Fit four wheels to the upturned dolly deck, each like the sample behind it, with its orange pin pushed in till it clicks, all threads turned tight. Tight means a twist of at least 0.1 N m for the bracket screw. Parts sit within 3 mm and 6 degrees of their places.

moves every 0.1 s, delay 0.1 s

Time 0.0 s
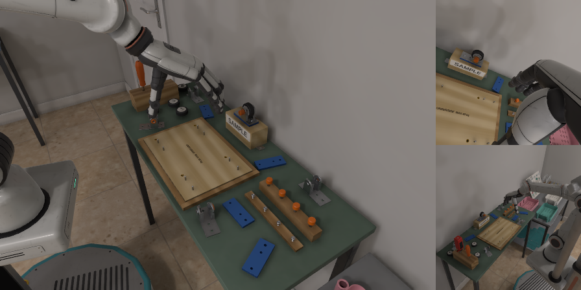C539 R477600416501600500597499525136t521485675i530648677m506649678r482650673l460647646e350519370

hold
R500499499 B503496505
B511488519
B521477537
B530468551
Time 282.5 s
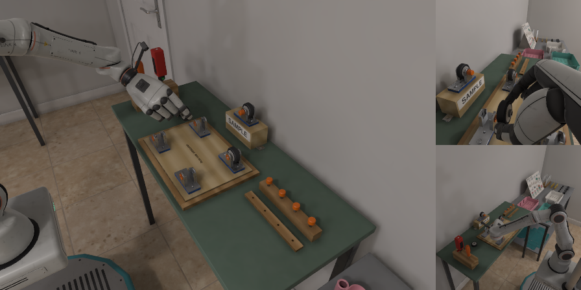C539 R468636466557580518553482417025t521535676i522600678m509564589r486561579l469559572e369547397

R511499502
R516499504500501500500
R518499505
R518502504
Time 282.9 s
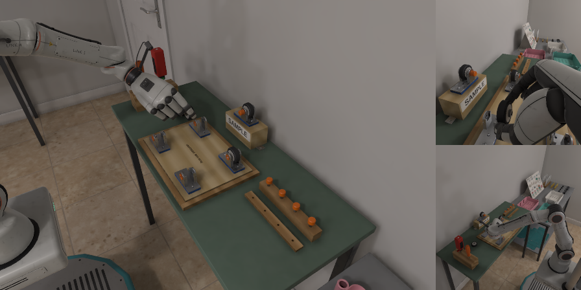C539 R473635467557580518552482417025t521535676i522600678m509564589r486561579l469559572e371548399

R516503503500500500500
R511503502
R507503501
R503504500
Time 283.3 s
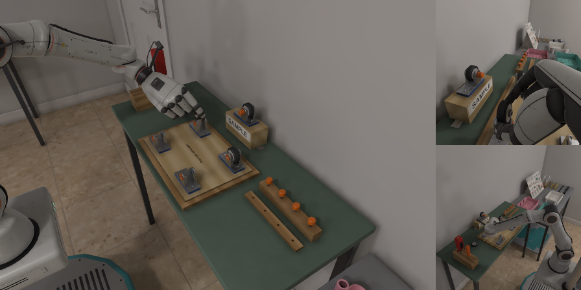C539 R480637469556581517552482416025t521535676i522600678m509564589r486561579l469559572e375551403

R500504499
R499503499
R500503499
R501501499
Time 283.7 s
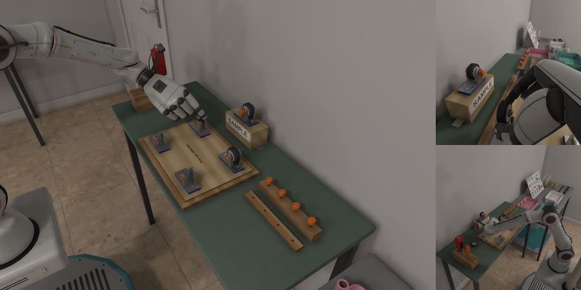C539 R481639470557581518552482416025t521535676i522600678m509564589r486561579l469559572e376552404

R502500500
R501500500501500498500
R500501499502500496500
R498502498504500494500
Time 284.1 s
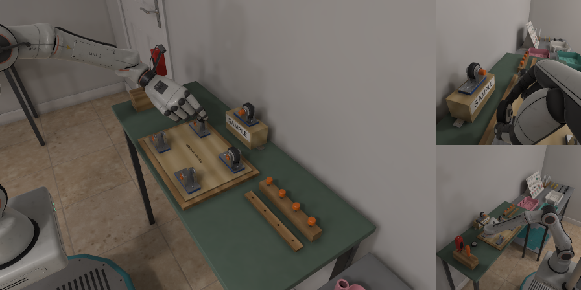C539 R481640470557580518552482416025t521535676i522600678m509564589r486561579l469559572e376552405

R497503497505500492500
R496503497505500492500
R496502497504500493500
R498501498
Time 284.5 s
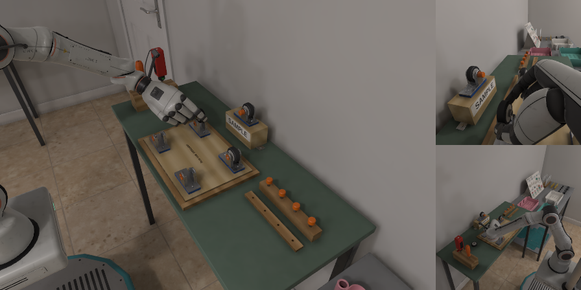C539 R481641470565572523550482415025t521535676i522600678m509564589r486561579l469559572e375551404

hold
hold
hold
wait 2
R499499498
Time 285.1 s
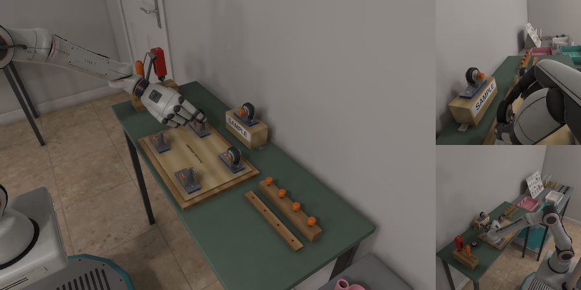C539 R480641470567570524549482415025t521535676i522600678m509564589r486561579l469559572e375551404

hold
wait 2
R499503499
R499507499
R500510499
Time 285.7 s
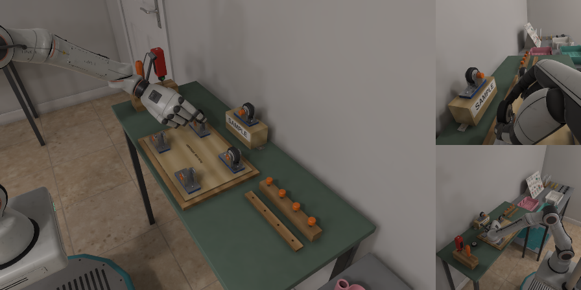C539 R480642469567570524549482415025t521535676i522600678m509564589r486561579l469559572e375551404

R500511499
R499510498
R499506498
R500502499
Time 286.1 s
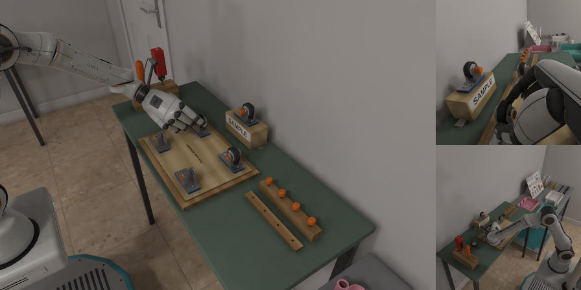C539 R480647469568570524549482415025t521535676i522600678m509564589r486561579l469559572e376553406

R500501499
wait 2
R500500499t501513498i501488498
Rt499500500i500499500
R500499499t500499500i500501500
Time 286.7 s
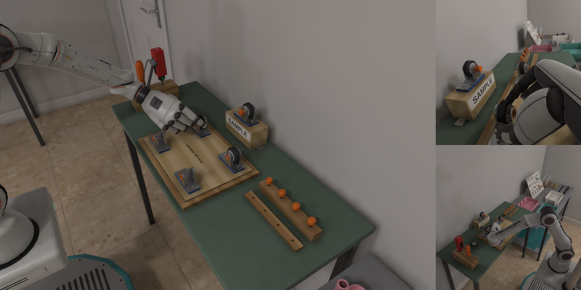C539 R480647469568570524549482415026t522535677i522601678m509564589r486561579l469559572e376553407

Rt500498500i500501500
R500498499t500498500i500501500
R500497499t500498500i500502500
R500492499t500491500i500508500m500499506r500498505l501498505
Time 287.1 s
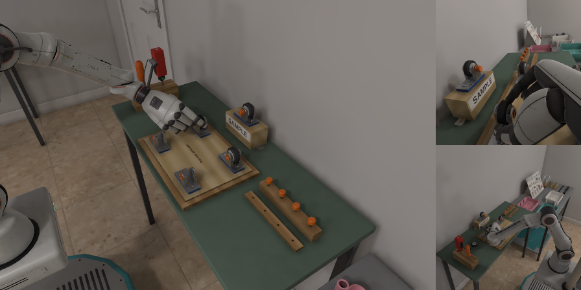C539 R480647469567570524549482415029t521532677i522603678m509564589r486561579l469559572e376553406

R499487499m500499508l500498504
R499483498i500503500m500501510r500497509l501498508
R500479498m500500509r500498507l500499505
R501473495496499503500i500499500m499499507r500500505
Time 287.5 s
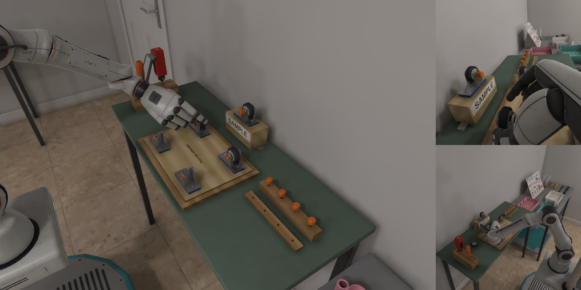C539 R480642469567570524549482415041t521524677i522609678m509563599r486558588l469556579e375551404

R501468491492497506500m499499505r500500503l500500502
R502471480489496509500r500500503l501500502
R504478469487495511500l501500502
R507486462484495512500r500500502l501500502
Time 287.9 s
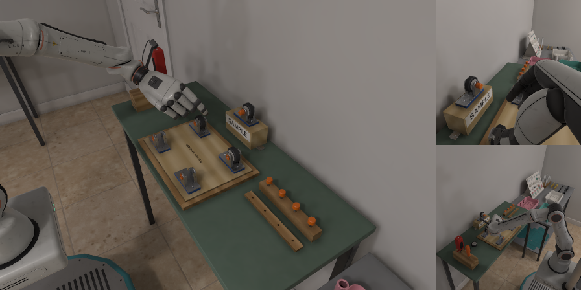C539 R481629461557581515557475422040t521524677i522609678m508562605r486557593l470556582e371546395

R509493460483494513500
R511498461482494514500l500499502
R512500463481494514500
R514501465481494514500
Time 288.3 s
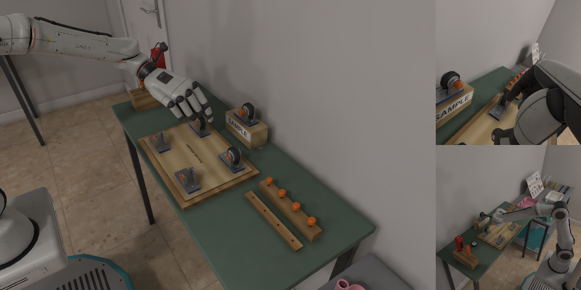C539 R485628445541591498568468434040t521524677i522609678m508562605r486557594l470555584e372545390

R516502466481494514500
R518502469481494514500
R520502471481493514500
R523504471480493514500
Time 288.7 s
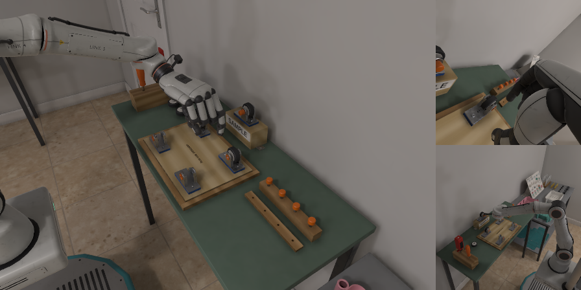C539 R492629430522594474581467451040t521524677i522609678m508562605r486557594l469555585e377546390

R525505472480493514500
R527507475481493514500
R528507477482494514500
R530509478481494513500
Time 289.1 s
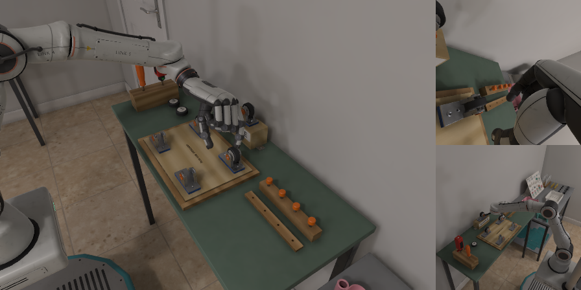C539 R503632417506585448592475469040t521524677i522609678m508562605r486557594l469555585e388552394

R532511479481493513500
R535512480482493513500
R536513481483493512500
R535514482484493511500
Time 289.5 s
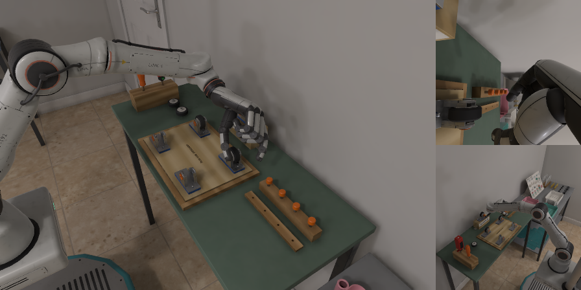C539 R518636407496567426598488484040t521524677i522609678m508562605r486557594l469555585e403564400

R534514484486494510500
R528511488490495507500
R520508491493497504500
R510503496496498501500
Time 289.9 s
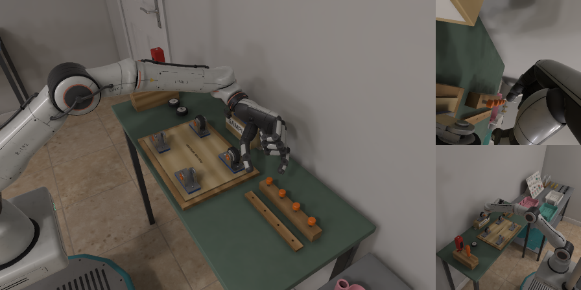C539 R532641401493550414600500492040t521524677i522609678m508562605r486557594l469555585e416579404

hold
hold
R499499500
hold
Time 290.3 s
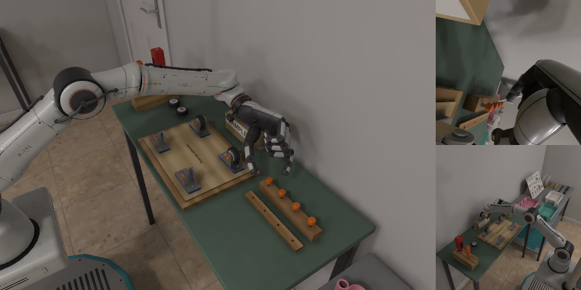C539 R533641400494548413600500493040t521524677i522609678m508562605r486557594l469555585e418582404

hold
R499499500
R499499501
hold
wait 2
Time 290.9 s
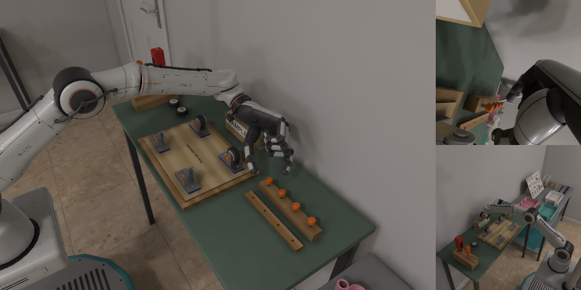C539 R533641401494548413600500493040t521524677i522609678m508562605r486557594l469555585e418582404

R499503499t500507500i500494500
R499507498t500512500i500489500
R499511498t500512500i500488500
R500513499t500507499i500493499m500500499r500500499l501501499
R500512499t500499500i500498500m500500501r499500500l501500500
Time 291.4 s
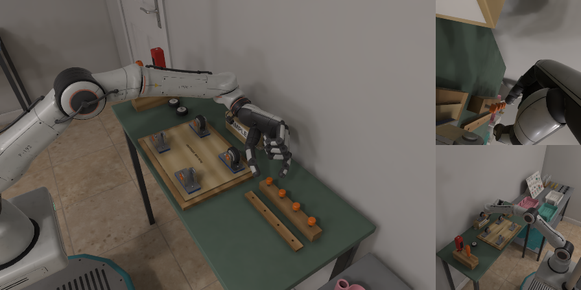C539 R533644400494548413600500493025t522534677i522600678m508562605r486557594l469555585e418583405

R499509499t500501500i500497500m500500501
R499506499t501512497i501487497m500500498r500500497l500500498
R499504500t500501500i499498500m500500501r501500500l500501500
R499502500501500500500t500504499i500496499m501500500r501500500l500500499
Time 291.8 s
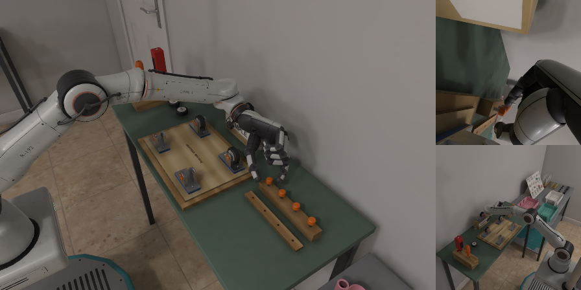C539 R533649400494548413600500493017t522539676i522593677m509562605r486557593l470555584e419584405

Rt499495502i499506502m500500502r500500502l500500501
Ri499503501
hold
Rt500503500i500497500
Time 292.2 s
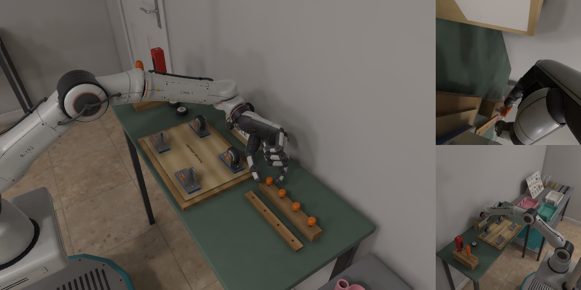C539 R533650400494549413600500493019t521538677i522595678m509562606r486557594l469556584e419584405

Rt500507500i500494500
Ri500493500
Rt500505500i500493500
Rt500505500i501493500
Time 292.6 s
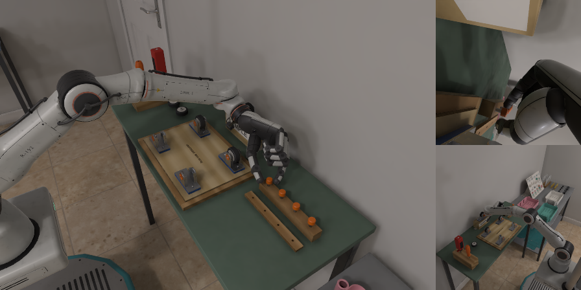C539 R533650400494549413600500493010t521544677i522589679m509562606r486557594l469556584e419584405

Rt500505500i501493500
Rt500505500i501493500
Rt500505499i500493498m500500499r500500499
Rt501516494i502482493m500500496r500500496l501500497
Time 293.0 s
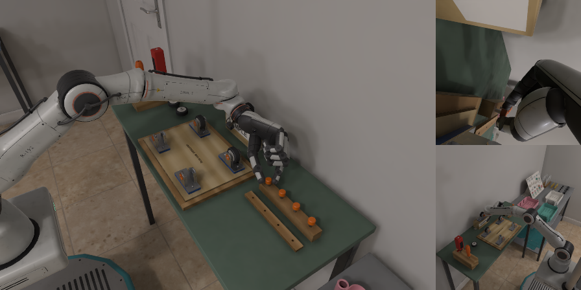C539 R533650401494549413600500493003t521548677i522584680m509562606r486557594l469556584e419584405

Rt503526490i505473488m500499495l501501496
R499499499t503529489i506470487m500500495r500500496
R499497499t503529489i506470487m500500495r500500496l501501496
R499495500t502528490i503469487m500500496r500500496
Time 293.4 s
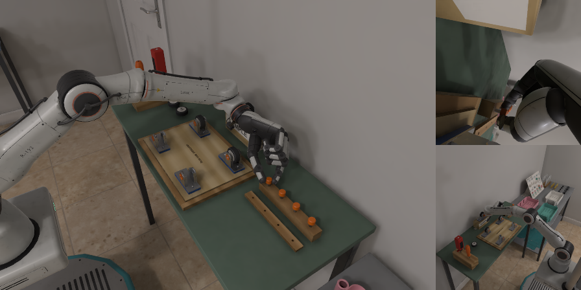C539 R533649400494549413600500493001t523550676i525582679m509562599r486557588l470557580e419584405

R499490500m500500496r500501496l500501497
R499485500m500500496r500501496l500501497
R499484499
R499485499m500500496r499501496l500501497
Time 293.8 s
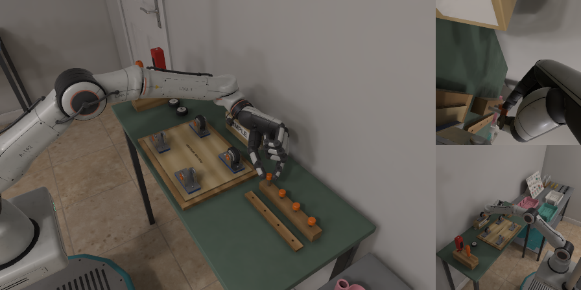C539 R533645400494549413600500493001t521550676i522582678m509562595r486558584l470558576e418583405

R499486499
R499488500m500501496r499501497l500501497
R500493500
Rt504528490m500501498r500502499
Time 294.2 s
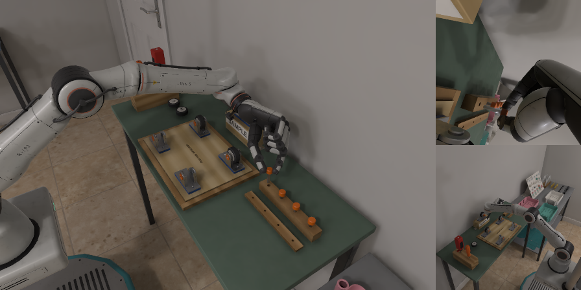C539 R533640400494549413600500493001t521550676i523582678m509563591r486559580l469559573e417581404

hold
R499499499
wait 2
R497492500
R493487501
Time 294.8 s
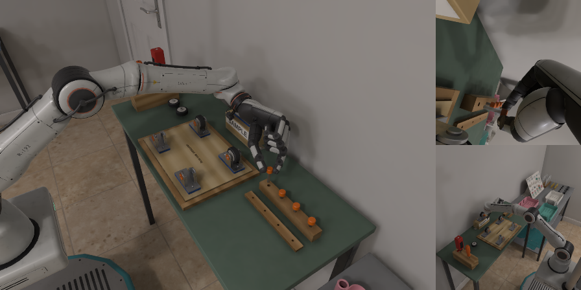C539 R533640400494549413600500493002t521550676i523582679m509564590r486560580l469559572e417581404

R482488503
R469495505
R458500508
R454505510
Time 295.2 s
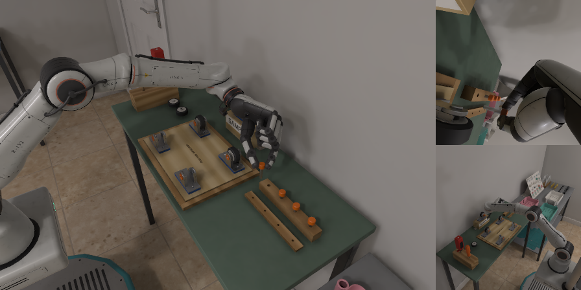C539 R526636402494549413600500493002t521550676i523582679m509564590r486560580l469559572e412574403

R459507509501501499500
R467507507503503497500
R476503504509506493500
R483501502515509489500
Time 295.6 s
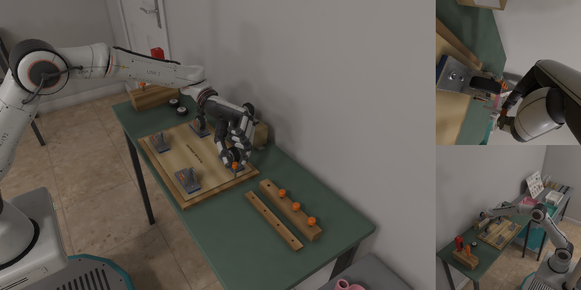C539 R508639405495551414600497493002t521550676i523582679m509564590r486560580l469559572e401564402

R487499499519511486500
R488499498520511485500
R487499499519511484500
R488500499519511484500
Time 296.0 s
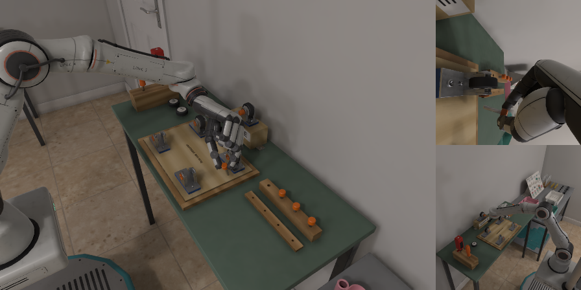C539 R502641406497573432595482476002t521550676i523582679m509564590r486560580l469559572e395557397

R488500499519510485500
R488500498520510484500
R487500498520511484500
R487501499519511485500
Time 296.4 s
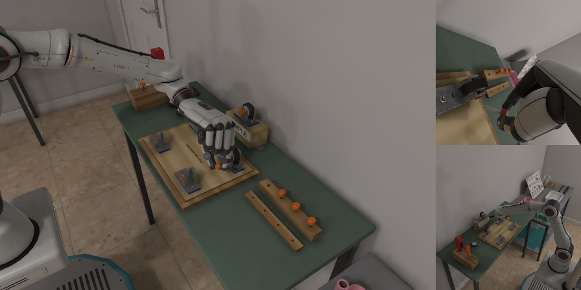C539 R497642407507590457584471454002t521550676i523582679m509564590r486560580l469559572e386550390

R488502499519510484500
R487502499519510484500
R486503499520511484500t505528490r499501499
R487504501519511485500
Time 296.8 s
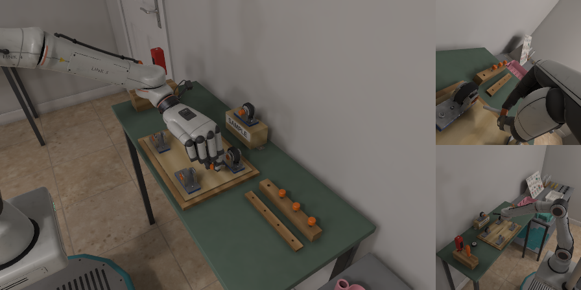C539 R493644409525595483568470433002t521550676i523582679m509564590r486560580l469559572e377545384

R488504503518510486500
R491504504516509487500
R497503505511506491500
R504502505507504495500
